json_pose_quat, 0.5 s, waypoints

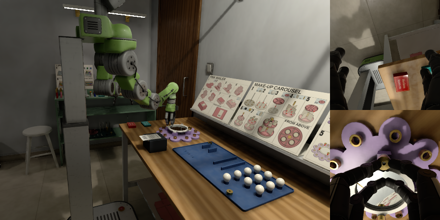R 515 156 73, 0 1 -100, 68 74 0, 10, tips 17 -13 144, 18 13 145, -18 5 145, -18 -4 145. L 269 564 151, 0 0 -100, 95 -31 0, 126, tips 18 74 147, 18 -74 147, -18 -74 147, -18 74 147. Base. Camera -130 -1120 539, 41 88 -25, 91 -42 4
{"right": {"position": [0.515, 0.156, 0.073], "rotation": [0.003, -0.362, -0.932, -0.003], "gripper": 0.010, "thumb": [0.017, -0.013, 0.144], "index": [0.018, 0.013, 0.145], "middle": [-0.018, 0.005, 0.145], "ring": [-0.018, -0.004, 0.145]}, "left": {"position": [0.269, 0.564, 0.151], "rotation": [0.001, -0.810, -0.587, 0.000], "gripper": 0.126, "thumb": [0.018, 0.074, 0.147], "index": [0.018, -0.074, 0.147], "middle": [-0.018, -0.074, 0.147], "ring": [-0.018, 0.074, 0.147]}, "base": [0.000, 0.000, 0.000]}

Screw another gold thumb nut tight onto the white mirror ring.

{"right": {"position": [0.513, 0.126, 0.099], "rotation": [0.001, -0.350, -0.937, 0.000], "gripper": 0.037, "thumb": [0.018, -0.026, 0.147], "index": [0.018, 0.025, 0.146], "middle": [-0.018, 0.024, 0.147], "ring": [-0.018, -0.023, 0.147]}, "left": {"position": [0.270, 0.564, 0.150], "rotation": [0.002, -0.810, -0.587, 0.000]}}
